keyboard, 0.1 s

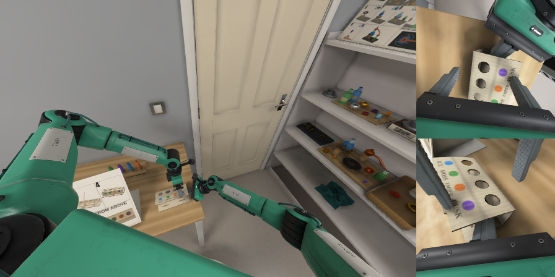R -134 776 371, -83 56 2, 2 -1 100, 0. L -156 718 382, 3 99 -11, 32 -12 -94, 95. Base. Camera 794, 0 69 73, 100 0 0

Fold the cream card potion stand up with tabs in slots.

L> f1 s1
